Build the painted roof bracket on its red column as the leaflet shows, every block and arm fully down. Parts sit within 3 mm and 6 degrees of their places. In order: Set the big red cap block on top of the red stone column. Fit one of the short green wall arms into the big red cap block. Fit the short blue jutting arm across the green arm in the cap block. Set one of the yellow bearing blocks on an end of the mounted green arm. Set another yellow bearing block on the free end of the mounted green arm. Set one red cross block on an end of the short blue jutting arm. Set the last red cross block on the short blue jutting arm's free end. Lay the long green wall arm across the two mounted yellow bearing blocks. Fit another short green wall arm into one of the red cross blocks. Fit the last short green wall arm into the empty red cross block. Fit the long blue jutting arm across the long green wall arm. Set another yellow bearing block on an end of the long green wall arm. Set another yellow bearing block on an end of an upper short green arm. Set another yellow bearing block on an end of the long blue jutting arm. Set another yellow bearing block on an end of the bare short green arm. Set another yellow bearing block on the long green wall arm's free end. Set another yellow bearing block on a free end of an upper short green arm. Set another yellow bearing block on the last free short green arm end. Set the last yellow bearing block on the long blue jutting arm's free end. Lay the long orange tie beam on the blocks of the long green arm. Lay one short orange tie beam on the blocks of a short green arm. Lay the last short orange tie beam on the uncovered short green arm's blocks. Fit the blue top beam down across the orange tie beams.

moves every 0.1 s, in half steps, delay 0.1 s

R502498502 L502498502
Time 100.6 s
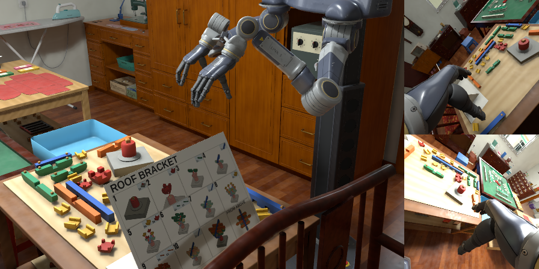C523 R489632685500600501408500460096t515488623i521606624m504606625r487607622l472604602e513616766 L503618589500600500592500539096t515512623i521394624m504394625r487393622l472396602e585615576

hold
Li501500500r500511501l500502501
R502500500 Li502500500m501500500r500542494l502524507
Lm502500500r502564467l506554496
Li502500500r503553448l507562468
Lr502525453l504539454
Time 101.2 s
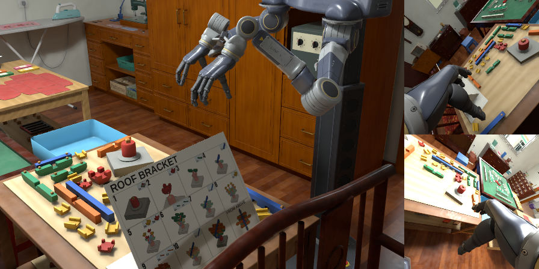C523 R489633685500600501408500460096t515488623i521606624m504606625r487607622l472604602e513616766 L503618589500600500592500539096t515512623i523395624m505394625r488448604l476435606e585615576

Lr501504475l502513464
hold
Lt500499500i500501500m500501500r500500497l501500494
R504498498498500500500 L504500496t500491501i500512501m500509500
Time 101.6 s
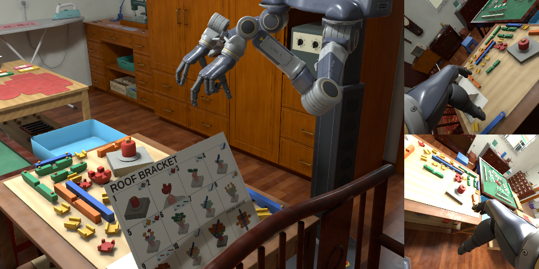C523 R489633685500600501408500460096t515488623i521606624m504606625r487607622l472604602e513616766 L503618589500600500592500539096t515512623i524395624m506394625r490460568l478461564e585615576

R507498491496500498500 L507500489498502500500t500489501i500515501m500512500
R515500481489500493500 L512498477496504498500t500485501i500513500m500512500
R522500470483502487500 L520498463496508498500t500494500i500504500m500511500
R531500460479502483500 L526498446494510498500t500494500i500503500m500505500
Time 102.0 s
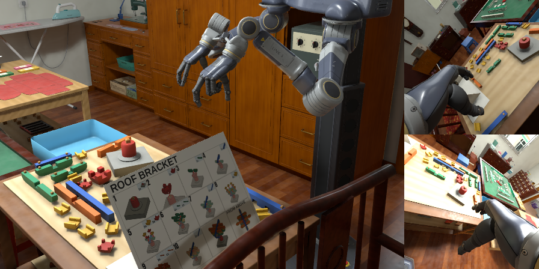C523 R490633682503600497408501460096t515488623i521606624m504606625r487607622l472604602e513618765 L505618586501600498592500538079t515501624i524409625m506405625r490460566l479461560e587615575

R539502451474504478500 L533500432492512499500t500498500i500501500m501500500
R547504447472506470500e510536475 L540500415490516497500t500492500i500505500m500501500r500499499l500500499
R556508444469506464500e520542475 L545498401488518497500t500498500i500501500m500501500r500499500e555494480
R561514450469508458500e530550476 L551498388486520497500t500493500i500503500m500505500r500500499l500500499e557490482
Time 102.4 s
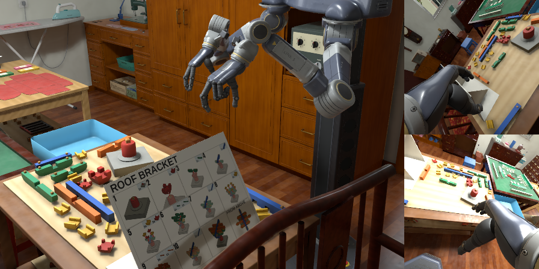C523 R500633670522594475408512462096t515488623i521606624m504606625r487607622l472604602e516627758 L512619568503600491596500527067t515493624i524413625m506410625r490460566l479461560e599615571

R563518456471510454500e539556479 L556498380484522497500t500502500i500499500m500502500r500500501e555492486
R562524464475510452500e547556483 L558498378482522497500e549490489
R564532472481512451500 L558498378482522497500e541488491
R565540482487512449500 L554500382482522499500e534486492
